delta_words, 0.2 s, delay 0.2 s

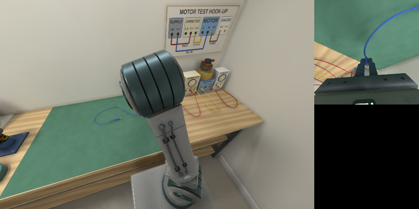R -9 514 541, 19 86 46, -92 0 39, 11. Base. Camera 609, 0 69 72, 100 0 0

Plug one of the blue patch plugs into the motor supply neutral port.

R right 75 up 3 away 11 ccw 19 close 11 B500500500
